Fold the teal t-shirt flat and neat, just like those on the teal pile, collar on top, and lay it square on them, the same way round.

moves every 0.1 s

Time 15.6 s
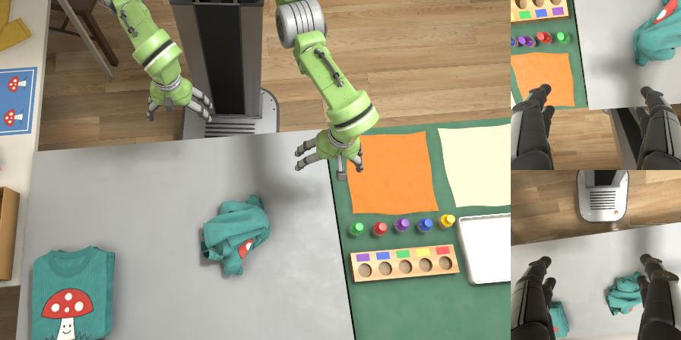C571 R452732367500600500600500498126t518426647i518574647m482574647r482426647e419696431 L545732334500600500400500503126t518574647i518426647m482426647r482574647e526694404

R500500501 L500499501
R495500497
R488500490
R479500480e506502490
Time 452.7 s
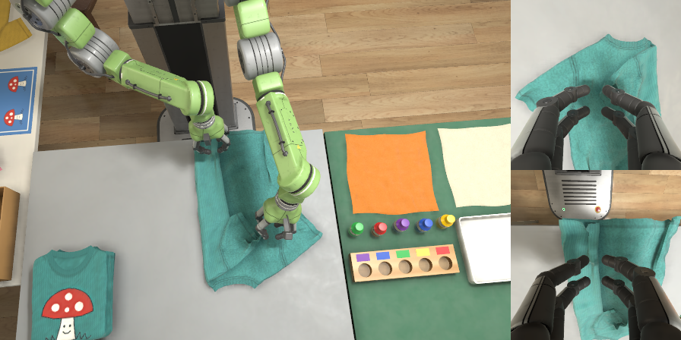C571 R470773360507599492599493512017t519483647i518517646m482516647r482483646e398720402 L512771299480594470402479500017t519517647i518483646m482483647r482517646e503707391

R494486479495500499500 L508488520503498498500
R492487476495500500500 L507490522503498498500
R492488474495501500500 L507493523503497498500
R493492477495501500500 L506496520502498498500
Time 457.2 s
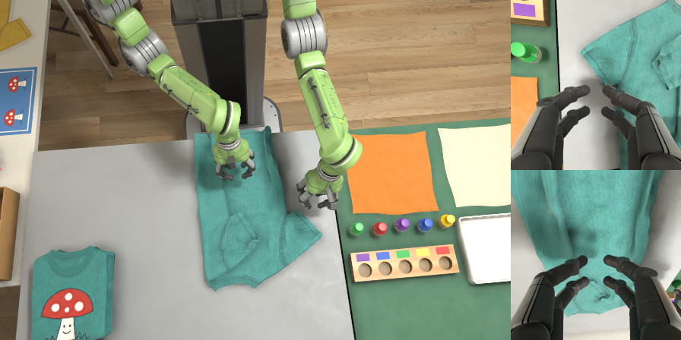C571 R486771338509598480599493512022t519481647i518519646m482519647r482481647e428724406 L540773321489597480401487491017t519517647i518483646m482483647r482517646e529710408

R478496469496501500500 L475499524506499497500
R485497469496500500500 L476499525506499497500
R492498469496500500500 L477500526506499497500
R498498467496501500500 L478500529505499499500
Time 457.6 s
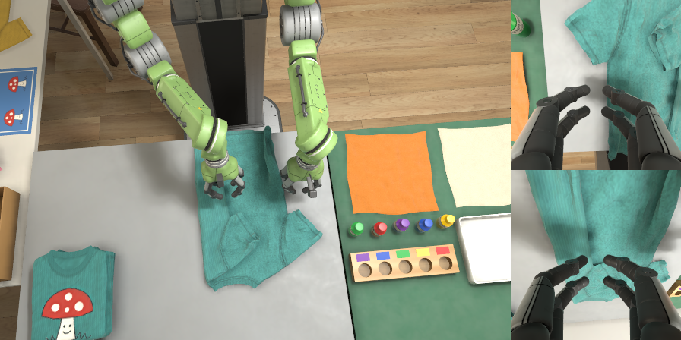C571 R481770326510597476599493512022t519481647i518519646m482519647r482481647e431724403 L531772330494599488401493489017t519517647i518483646m482483647r482517646e528709415

R503498465496501500500 L478501532503499502500
R509498463496500500500 L477502535503500503500
R513499463496500499500e510498485 L478502536503500503500e502499529
R517499466496500499500e516495475 L480503536503500503500e503503528
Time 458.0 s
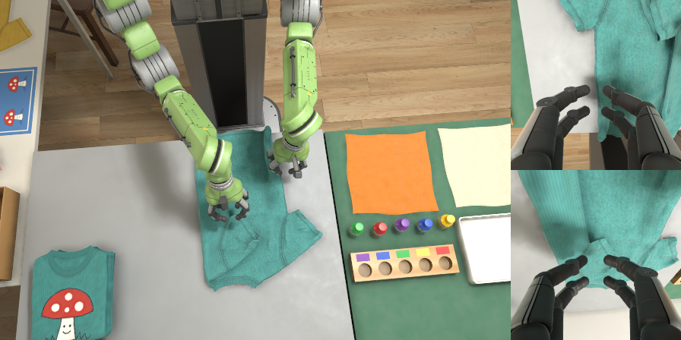C571 R484770310510595471599493512022t519481647i518519646m482519647r482481647e437723393 L521773345492599492401491488017t519517647i518483646m482483647r482517646e528707427

R519499471496500500500e516496476 L483503534503499503500
R522498479496500500500 L487503529503499503500
R524499487496500499500 L491503525502500504500
R528500491 L493503522501500504500
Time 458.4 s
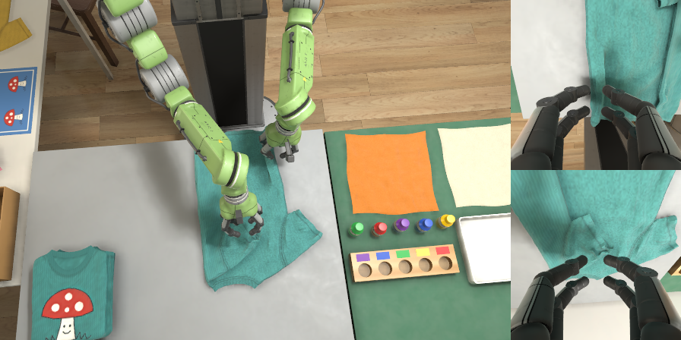C571 R493770300510594466599494512022t519481647i518519646m482519647r482481647e444722384 L516775357487599495402487487017t519517647i518483646m482483647r482517646e529706437

R533500493497499499500 L494503521500500503500
R537500493497499499500 L495503519500500503500
R540501494497500499500 L496503518501501504500
R542501496497500498500 L497503515501500504500
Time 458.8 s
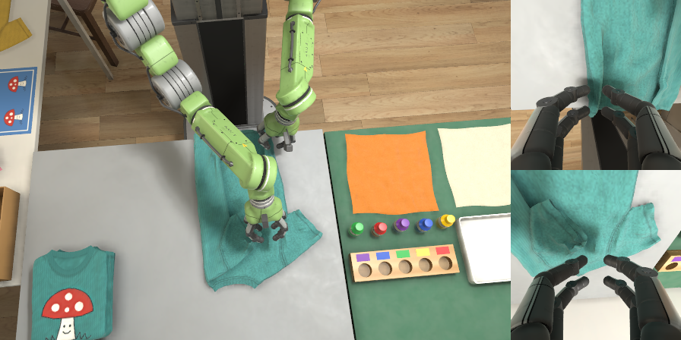C571 R511770296511592462599493513022t519481647i518519646m482519647r482481647e452719378 L513776366482598496403481487017t519517647i518483646m482483647r482517646e530704444

R542502497497500498500 L497503513500500503500
R540502498497500499500 L497504511500500503500
R538503499498499499500 L497505509500500503500
R537506501 L498506507
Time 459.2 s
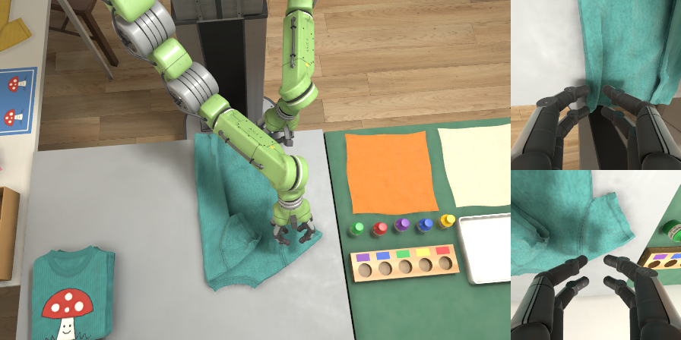C571 R526772295512591460599493513022t519481647i518519646m482519647r482481647e463714373 L513778370478597496403478487017t519517647i518483646m482483647r482517646e529705449

R535510501499500499500 L498506506
R534514501 L498507504
R533516502 L498508504
R526514503 L498507502
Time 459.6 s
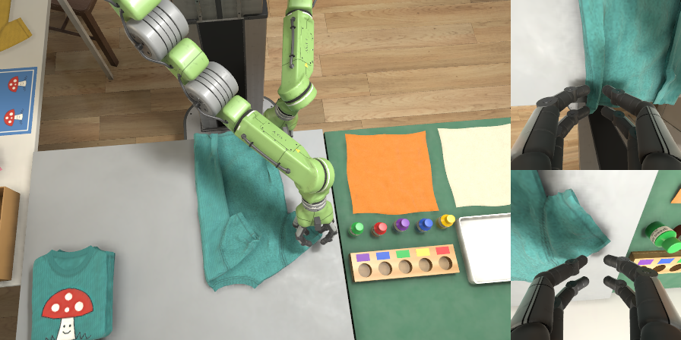C571 R543778295512590459599493513022t519481647i518519646m482519647r482481647e475706368 L512781372478597496404477487017t519517647i518483646m482483647r482517646e529706450

R518511503 L498505501
R509506502 L498503502
hold
hold
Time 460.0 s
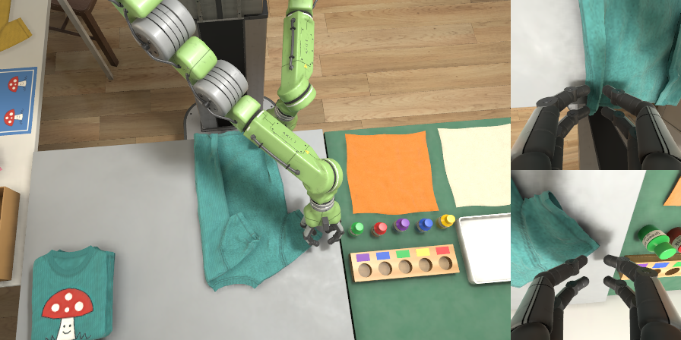C571 R547781295513590459599492513022t519481647i518519646m482519647r482481647e480701366 L512783372478597496404477487017t519517647i518483646m482483647r482517646e530706450

hold
hold
hold
R499500501500497501500 L501500501
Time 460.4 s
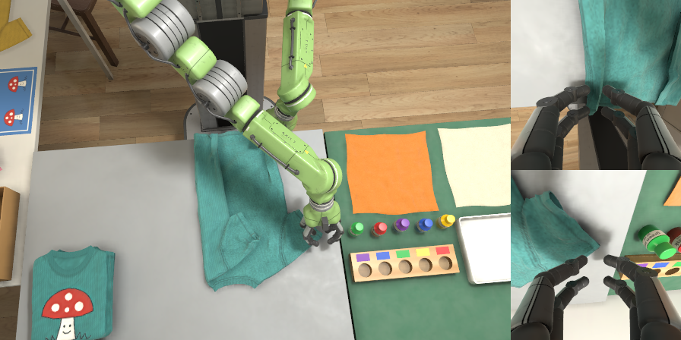C571 R547781295513590459599492514022t519481647i518519646m482519647r482481647e480702366 L512783372478597496404477487017t519517647i518483646m482483647r482517646e530706450

R500502500499494501500 L502501502500500499500
R501504500498490501500 L503504504e499504503
R501506500497487501500e497504501 L503506505500500499500e498507503
R500507500497486502500 L503507504500500499500e499507502
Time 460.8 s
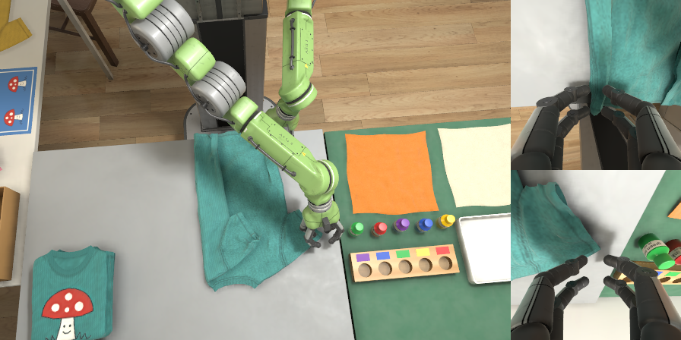C571 R547783295517590459596495527022t519481647i518519646m482519647r482481647e479703366 L513784373478598496403478487017t519517647i518483646m482483647r482517646e529708451

R500507500497488502500e498500500 L502507502e500506501
R499510500498493501500e499500500 L501510502500500499500e500507500
R499510500e503494496 L500510502e500507500
R499509500e503494497 L500510502e500507500
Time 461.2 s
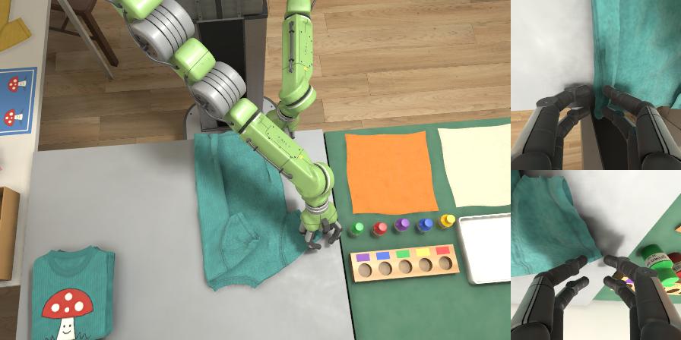C571 R548787295519589459593497538022t519481647i518519646m482519647r482481647e479702365 L514788374480598496403479487017t519517647i518483646m482483647r482517646e529710451

R499505501e504494497 L499507501e500505499
R499504502e502497498 L499504501
R499500501
hold
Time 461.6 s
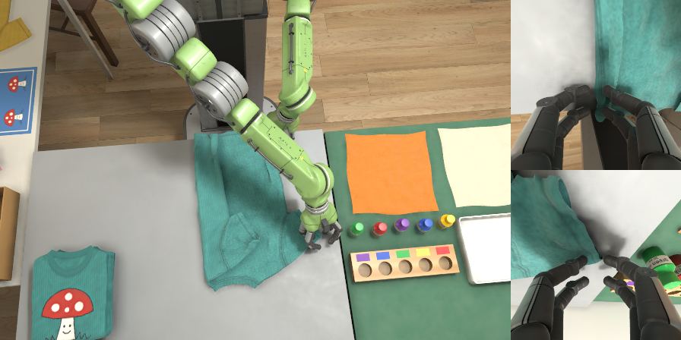C571 R548789295519589458593497538022t518481647i518519646m482519647r482481647e480701365 L514790374480598496403479487017t519517647i518483646m482484646r482517646e528712451

hold
L499500501
Rt500499500
hold
hold
Lm500499500
L498500501
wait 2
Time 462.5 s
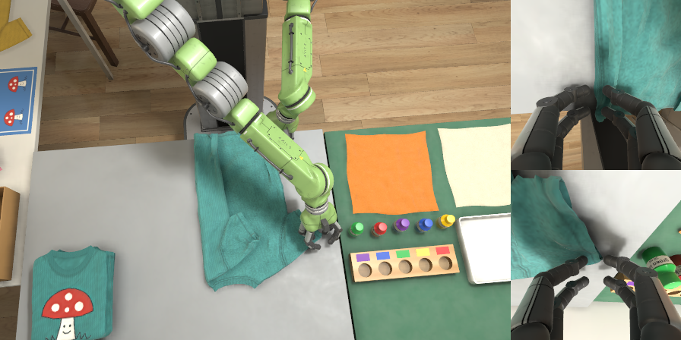C571 R548789295519589458593497538022t518481646i518519646m482519647r482481647e480701365 L514790374480598496403479487017t519517647i518483646m482484646r482517646e529712451

Lm500499501
hold
Rt500504500i500495500m500495500r500505500 Lt500494499i500505500m500504500r500495500
L498501501t500494500m500505500
R499500500500499499500t500505500i500495500m500495500r500505500 L496501500t500495500m500505500
Rt500504500i500495500m500495500r500505500e498500500 L496500500t500495500i500505500m500504500r500495500e503505500
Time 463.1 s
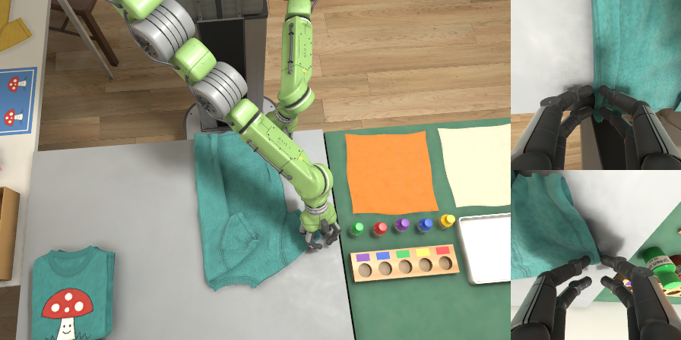C571 R548789295520589459592497538012t518486646i518515647m482514647r482486647e480701365 L513791374480598496403479487006t519511647i518488646m482489646r482512646e529712451

Rt500504500i500495500m500495500r500505500 L496500500500501500500t500495500i500505500m500504500r500495500
R498501501t500504500i500495500m500495500r500505500 L497500500t500495500i500505500m500504500r500495500
Rt500504500i500495500m500495500r500505500 L497500501t500495500i500505500m500504500r500495500
Rt500504500i500495500m500495500r500505500 L498500501t500495500i500505500m500505500r500495500
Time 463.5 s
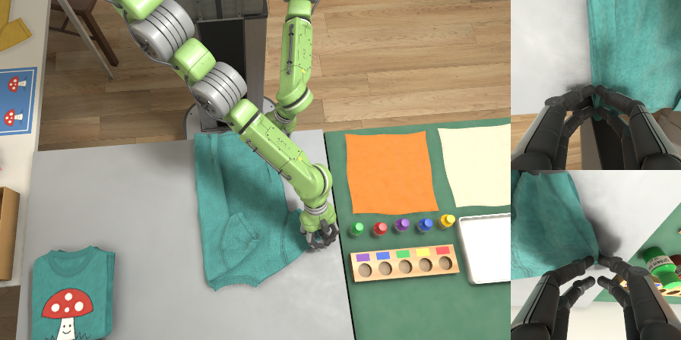C571 R547789295520589459592497538002t518491646i518509647m482509647r482492647e480701365 L512791374480598496403479488000t519506647i518492647m482492647r482508647e530713451

Rt500504501i500495500m500495500r500505500 Lt500494500i500506500m500505500r500494500
Rt501504501i500494500m500494500r500505500 Li500507499m500506499r500493499
Rt501506499i500493499m500494499r500506499 Lt500498498i500503498m500505499r500494498
Rt501501499i500492499m500493499r500507499 Lt500485492i500521489m500521490r500478489
